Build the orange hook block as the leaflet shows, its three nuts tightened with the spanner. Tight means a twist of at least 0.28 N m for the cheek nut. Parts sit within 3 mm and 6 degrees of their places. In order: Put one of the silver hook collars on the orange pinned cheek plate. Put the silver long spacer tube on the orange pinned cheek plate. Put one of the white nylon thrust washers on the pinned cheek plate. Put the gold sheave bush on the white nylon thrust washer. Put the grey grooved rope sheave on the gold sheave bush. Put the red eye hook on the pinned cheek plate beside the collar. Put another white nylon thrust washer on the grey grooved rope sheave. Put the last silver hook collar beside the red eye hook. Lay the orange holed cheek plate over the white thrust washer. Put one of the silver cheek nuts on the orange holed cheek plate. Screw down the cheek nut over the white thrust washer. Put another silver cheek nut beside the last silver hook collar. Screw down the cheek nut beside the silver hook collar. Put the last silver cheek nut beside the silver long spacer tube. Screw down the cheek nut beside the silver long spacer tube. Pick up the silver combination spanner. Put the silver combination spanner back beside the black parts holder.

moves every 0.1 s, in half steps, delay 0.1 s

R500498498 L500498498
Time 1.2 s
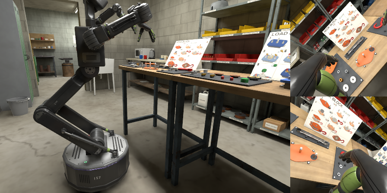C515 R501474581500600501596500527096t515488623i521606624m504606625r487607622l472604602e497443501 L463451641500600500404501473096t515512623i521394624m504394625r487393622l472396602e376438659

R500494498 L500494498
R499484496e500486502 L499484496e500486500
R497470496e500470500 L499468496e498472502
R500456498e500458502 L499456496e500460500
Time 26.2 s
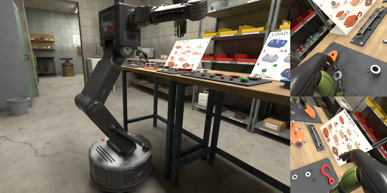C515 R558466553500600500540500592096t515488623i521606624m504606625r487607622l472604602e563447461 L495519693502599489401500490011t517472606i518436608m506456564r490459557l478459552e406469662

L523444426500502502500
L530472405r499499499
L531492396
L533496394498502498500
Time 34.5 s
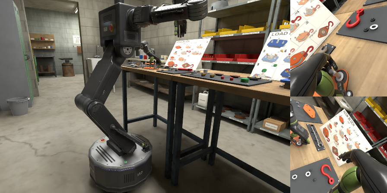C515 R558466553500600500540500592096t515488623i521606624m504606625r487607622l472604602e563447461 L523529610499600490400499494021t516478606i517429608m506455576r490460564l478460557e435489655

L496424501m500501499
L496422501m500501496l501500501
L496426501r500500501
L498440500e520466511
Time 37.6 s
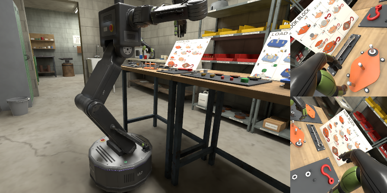C515 R558466553500600500540500592096t515488623i521606624m504606625r487607622l472604602e563447461 L503506646500600496400500491044t515483624i524425625m506423625r490460566l478461560e408468663

L450502588504498499500t501494499i500504499m500504499r500500498l501500498
L454508584504498499500t500499500i500499500m500501500r500499500l501500500
L464524568504498501500i500499500r500499500
L473538548r500500501l500500501
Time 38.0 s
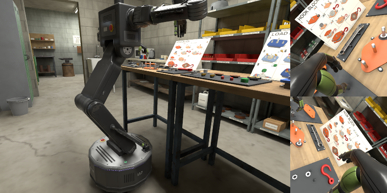C515 R558466553500600500540500592096t515488623i521606624m504606625r487607622l472604602e563447461 L493507665500600499401500490038t515479624i524427625m506426625r490460566l479461559e395462660

L487540522
L495532507
L498518498
hold
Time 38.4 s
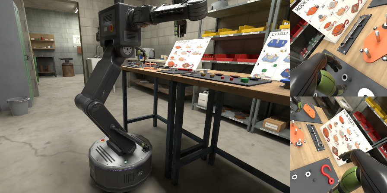C515 R558466553500600500540500592096t515488623i521606624m504606625r487607622l472604602e563447461 L490515670499600500401499489040t515481624i524426625m506426625r490460566l479461560e392462659

hold
L500496498
L500502498
L502512498500498498500e504498501
L502524498
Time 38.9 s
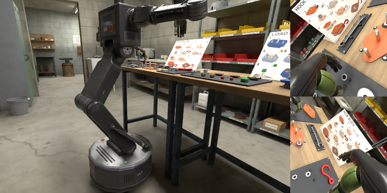C515 R558466553500600500540500592096t515488623i521606624m504606625r487607622l472604602e563447461 L490515670499600500401500489040t515481624i524426625m506426625r490460566l479461560e392462659

L502532498
L501534496
L500522498
L498510498
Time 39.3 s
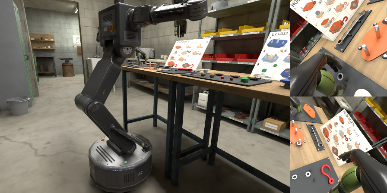C515 R558466553500600500540500592096t515488623i521606624m504606625r487607622l472604602e563447461 L491522670500600500401500489040t515481624i524426625m506426625r490460566l479461560e393464659

L498502498
hold
Lt500496500i500503500m500504500
Lt500494500i500505500m500505500
Lm500505500
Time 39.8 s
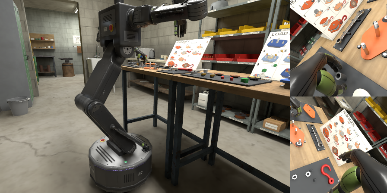C515 R558466553500600500540500592096t515488623i521606624m504606625r487607622l472604602e563447461 L491524670500600500401500489039t515480624i524427625m506427625r490460566l479461560e393464659

Lt500495500i500505500m500505500
Lt500496500i500504500m500505500
Lt500496500i500505500m500505500
Lt500496500i500505500m500505500
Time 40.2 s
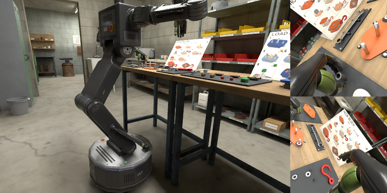C515 R558466553500600500540500592096t515488623i521606624m504606625r487607622l472604602e563447461 L491524670500600500401500489025t515473624i524433625m506433625r490460566l479461560e393464659

Lt500495500i500505500m500505500
Li500505500m500505500
Lt499500500i500505500m500503500
Li500505500m500500499
